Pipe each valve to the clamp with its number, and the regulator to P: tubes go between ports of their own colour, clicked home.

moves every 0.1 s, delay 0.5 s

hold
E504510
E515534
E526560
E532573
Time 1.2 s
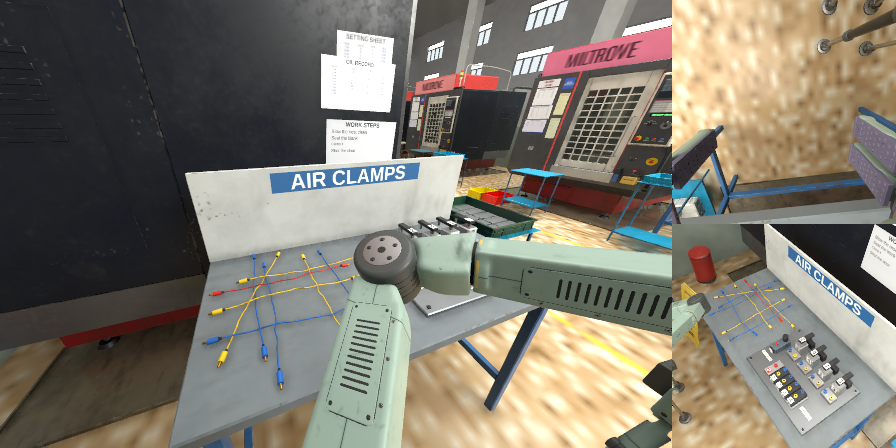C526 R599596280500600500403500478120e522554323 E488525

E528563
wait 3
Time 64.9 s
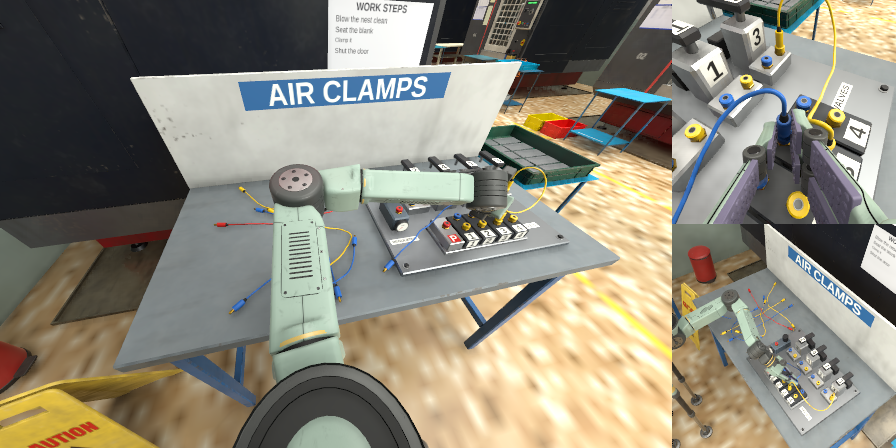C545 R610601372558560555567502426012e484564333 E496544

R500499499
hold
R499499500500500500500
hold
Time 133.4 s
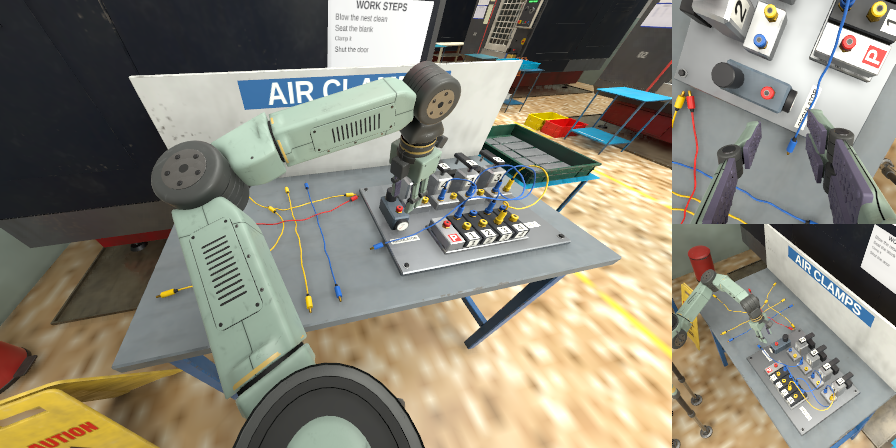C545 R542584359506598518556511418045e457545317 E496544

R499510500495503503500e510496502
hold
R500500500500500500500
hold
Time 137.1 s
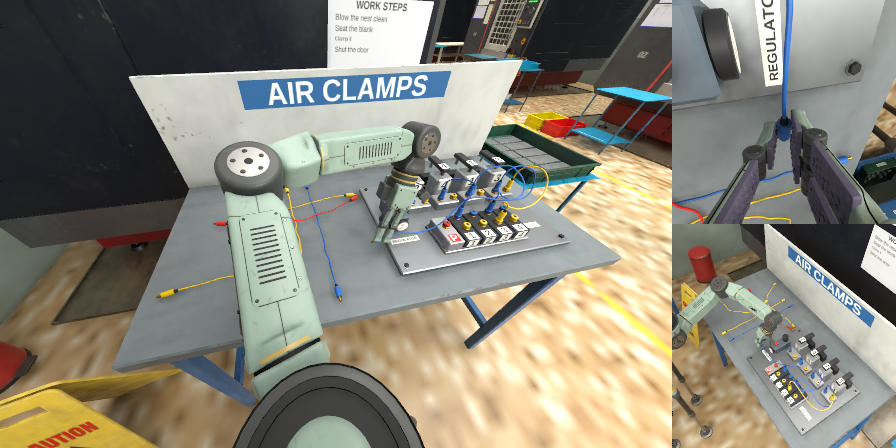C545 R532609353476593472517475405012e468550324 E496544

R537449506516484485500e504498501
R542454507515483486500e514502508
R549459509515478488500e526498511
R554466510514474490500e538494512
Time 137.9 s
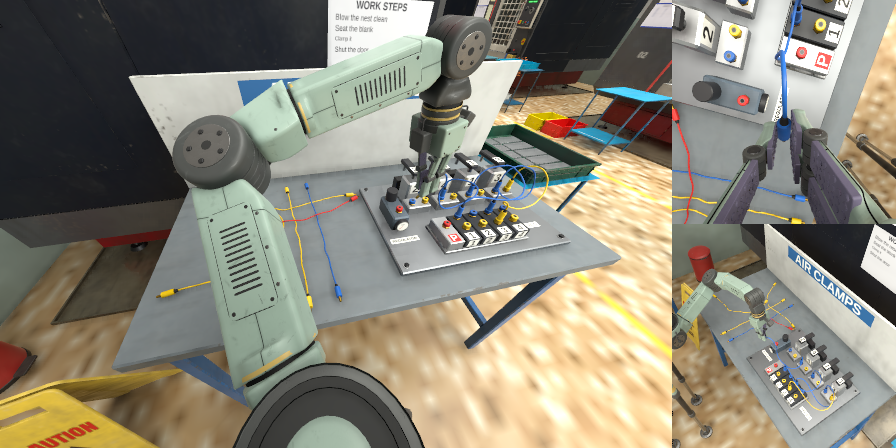C545 R553568355514599509551501414012e465538318 E496544

R561502516512471492500e567502501
R562510518513471493500e569501494
R558516518513471494500e570503488
R555522517514471495500e574510483
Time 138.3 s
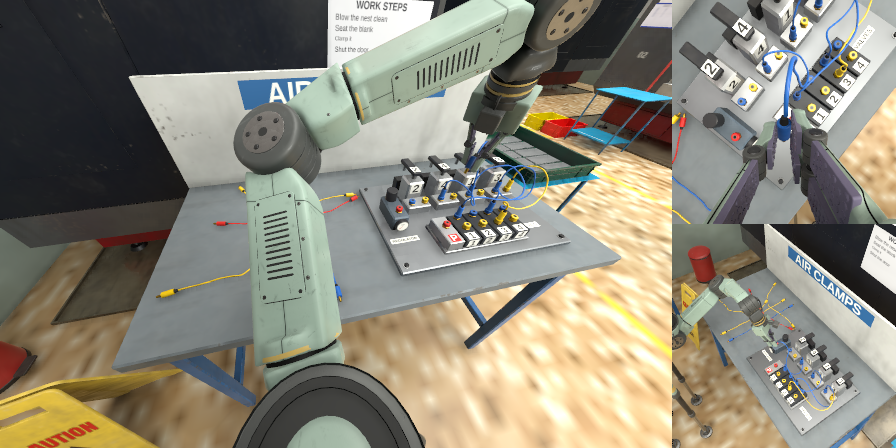C545 R577555359518593534581506441012e485536323 E496544

R545530515517471499500
R535535512519472502500
R523537507517479503500
R513536503514487504500
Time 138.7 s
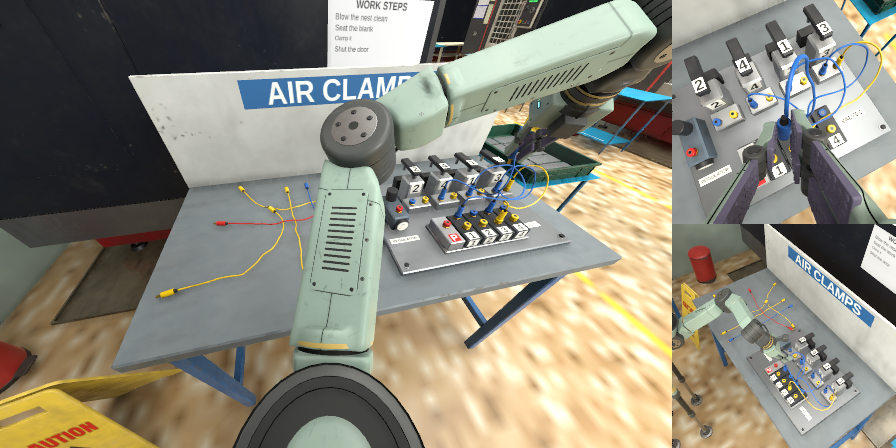C545 R603555366508584554598503481012e514535323 E496544

R505531502510494504500
R502523500506498503500e505508499
R500512500
hold
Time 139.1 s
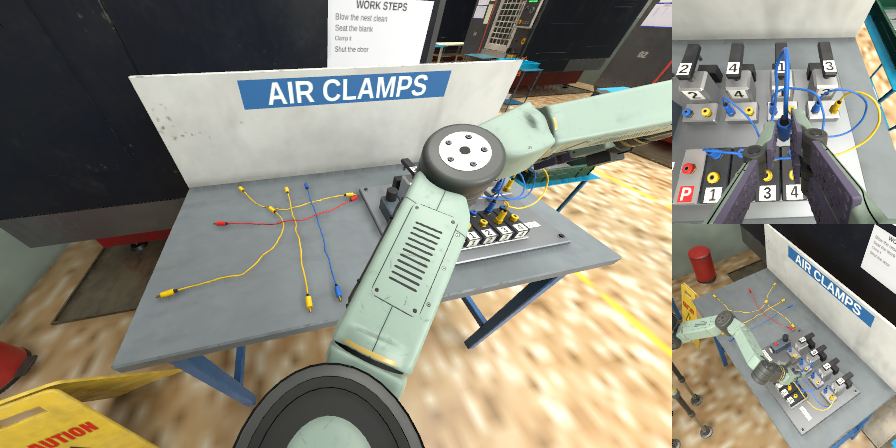C545 R622566373484570569597499524012e545542315 E496544

hold
hold
hold
R500509501
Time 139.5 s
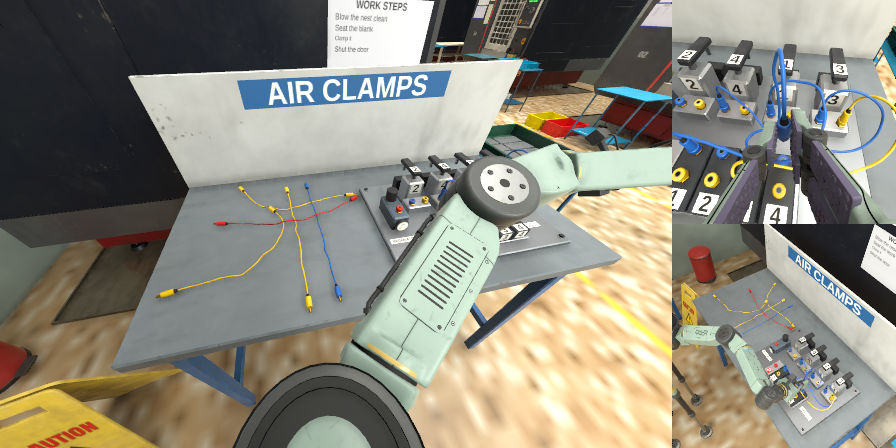C545 R626579373472558577594500535012e554549312 E496544

R499519502
R499523503
R499521502
R500519499
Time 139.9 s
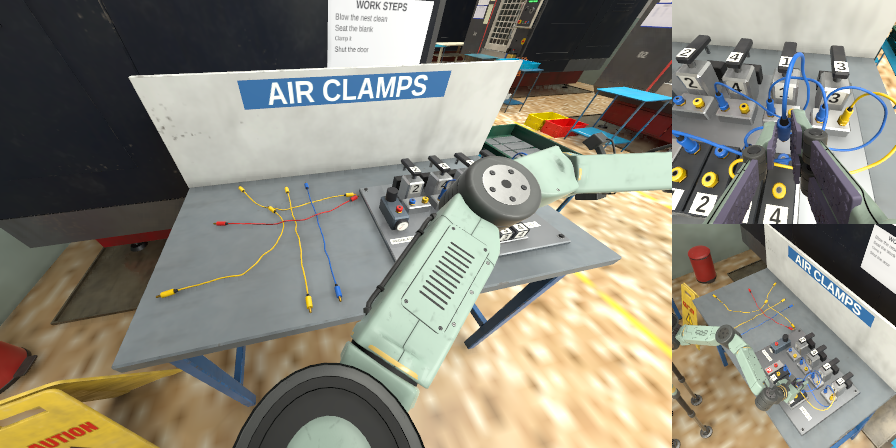C545 R626580374471557577594500535012e554549312 E496544

R501519497
R501517498499500500500
R500512499
R500509501
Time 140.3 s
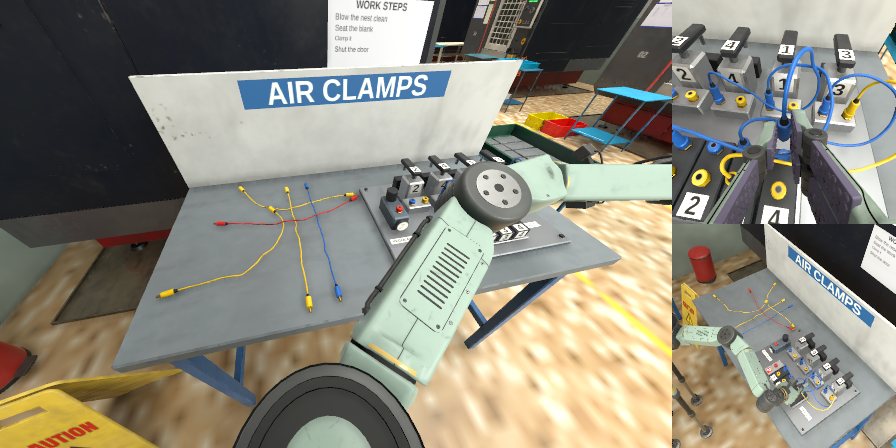C545 R625587374471557577594500535012e554552314 E496544

R500507502
R500509501
R500511500
R500514500498500499500
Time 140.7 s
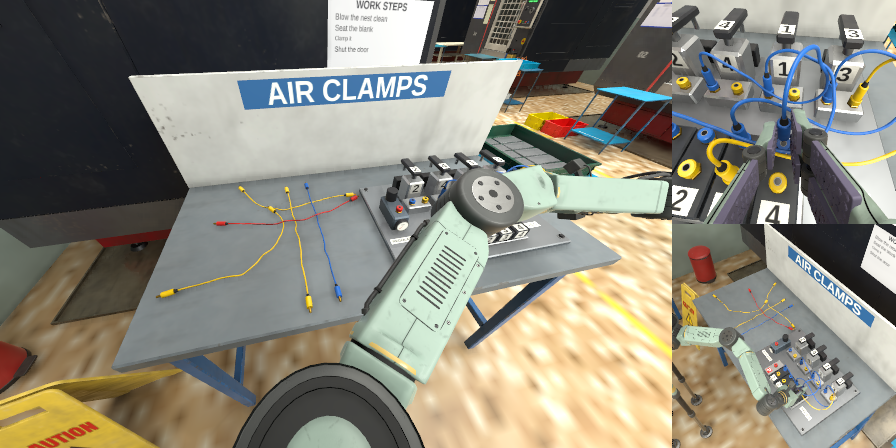C545 R626595374471558576594500535012e554555315 E496544

R500516501496500499500
R500516501
R500512501
R500506501499501500500
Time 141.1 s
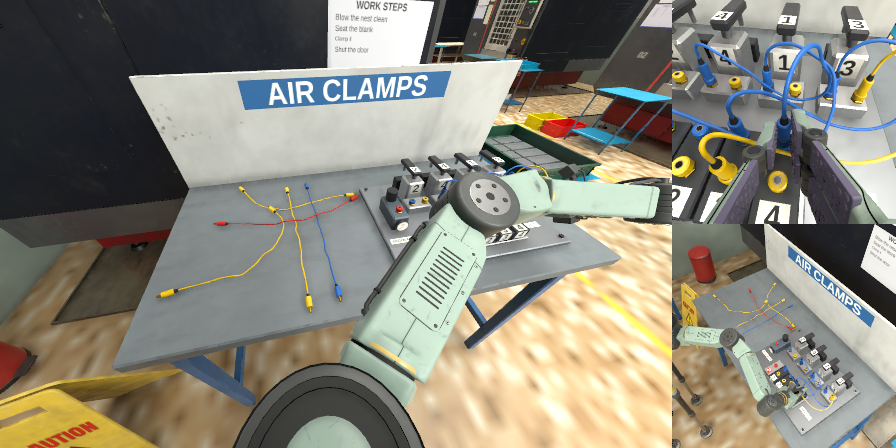C545 R626598374471558577594500535012e554557315 E496544

R500500501500500500500
R500498501
R500498501500500500500
hold
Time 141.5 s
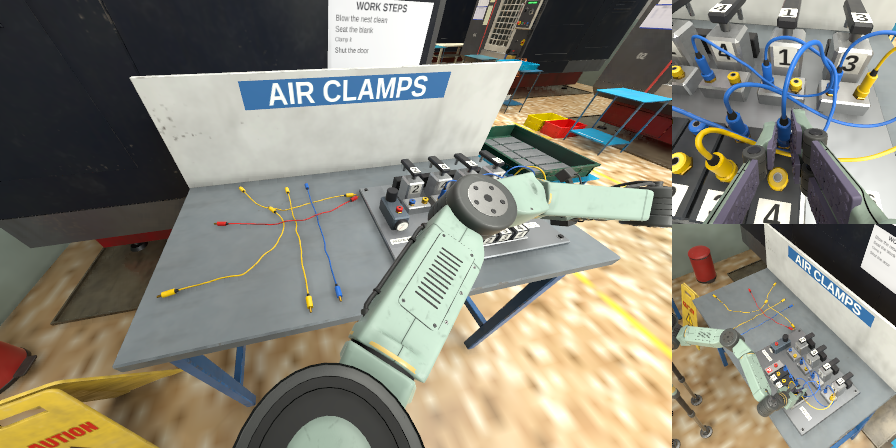C545 R626599374472558576594499535012e554558316 E496544

hold
R500498501500500500510
hold
R500498501501500500500
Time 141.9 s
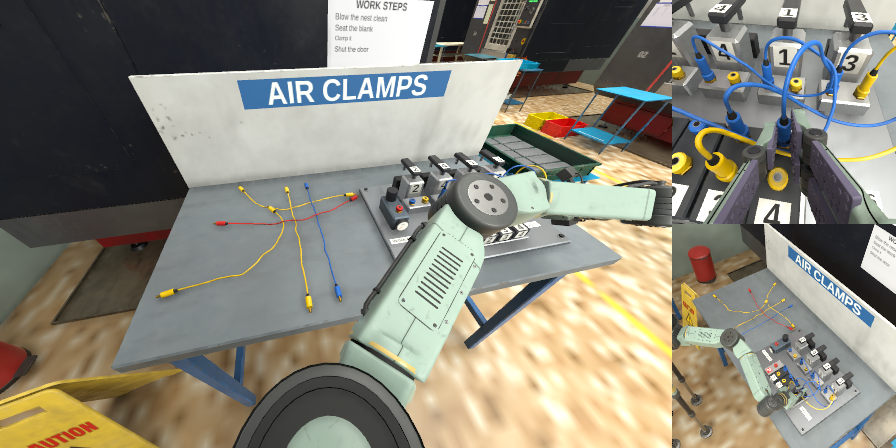C545 R625599374471558576594500535012e553557316 E496544

hold
hold
hold
R503495494
R506485484
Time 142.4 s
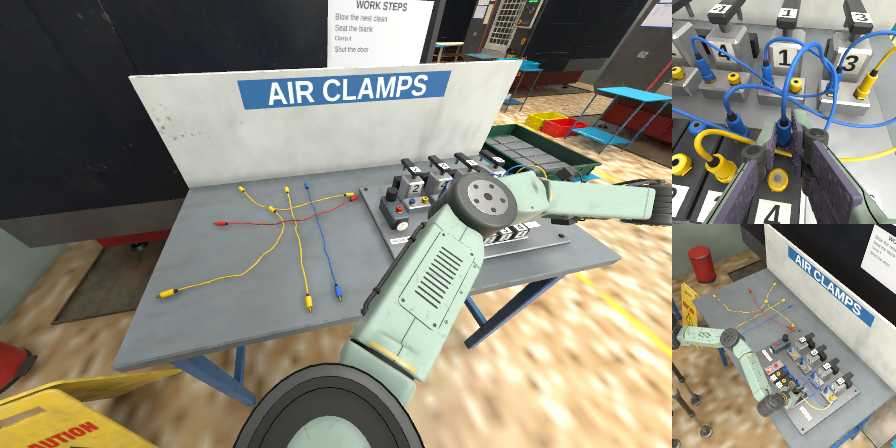C545 R625599374471559576594500535016e553557316 E496544

R510473472
R513465464
R512463467
R506463479
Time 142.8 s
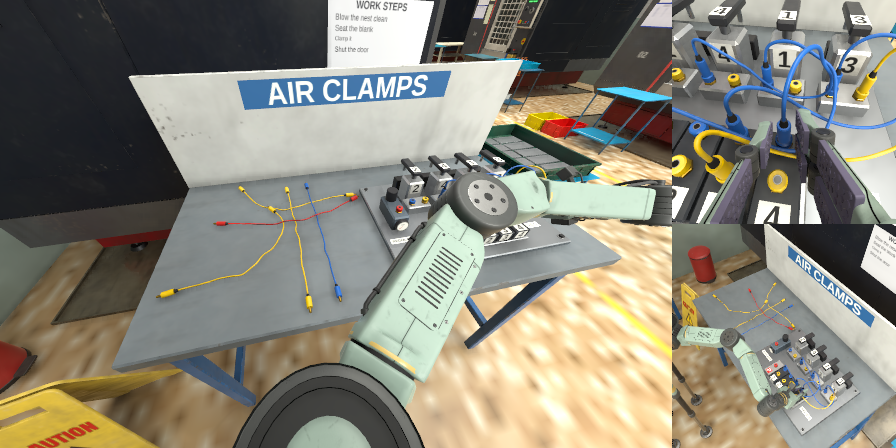C545 R625599374471558576594500535022e553557316 E496544

R500464490
R497464494
R490470496498500502500
R480478498497501505500
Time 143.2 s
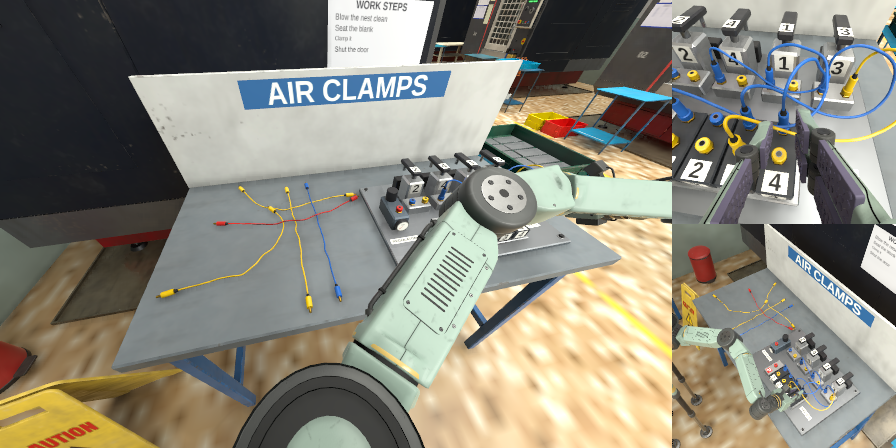C545 R629589364472558576594499535023e556552312 E496544

R470491501496502507500
R465500503495502508500
R462506504494502508500
R461508504493502509500
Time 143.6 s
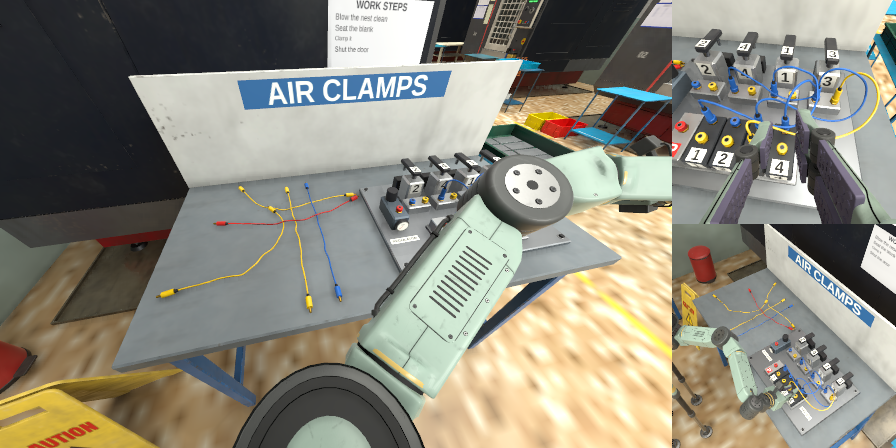C545 R630573357472558576594500535023e558545307 E496544

R460509505492502510500e469491513
R460509505492502510500e469490510
R458508505491503510500e468491510
R456509505489503511500e467493510
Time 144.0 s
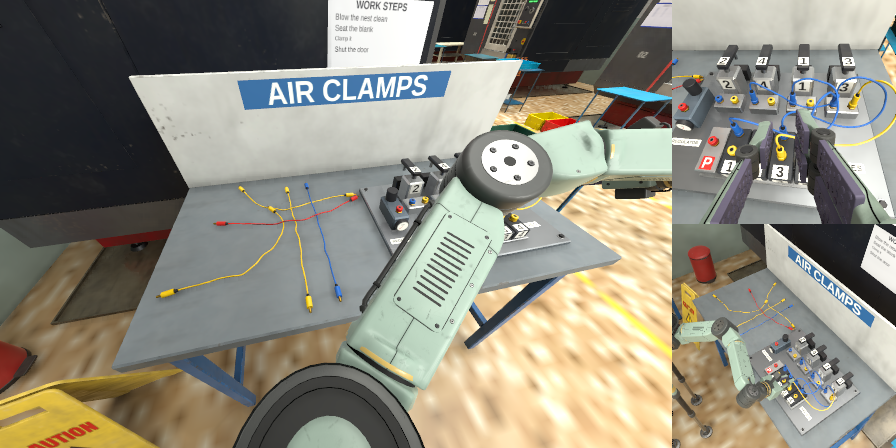C545 R619568357469560574594510532023e549539311 E496544

R451510506487504513500e464493509
R448512506485505514500
R442513506482506515500
R436513507480508515500
